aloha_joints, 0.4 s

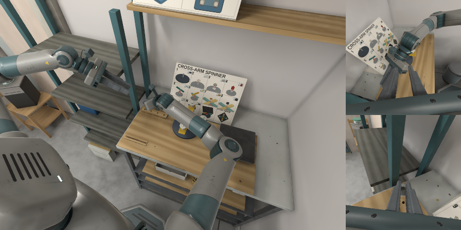R joints 76 10 -80 91 -121 48 21, 672 228 126, 35 71 -62, 90 -44 0, 12. L joints 130 72 -113 124 -59 45 -16, 535 223 328, 37 -70 -61, -88 -47 0, 28. Torso joints 694. Camera 119 -234 851, 56 29 -77, 48 -88 2
[2.275, 1.260, -1.973, 2.172, -1.033, 0.793, -0.275, 0.22, 1.326, 0.170, -1.396, 1.596, -2.108, 0.835, 0.372, 0.10, 0.694]

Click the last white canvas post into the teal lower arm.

[2.273, 1.262, -1.975, 2.173, -1.036, 0.791, -0.276, 0.22, 1.343, 0.351, -1.333, 1.882, -2.300, 1.057, 0.730, 0.00, 0.696]
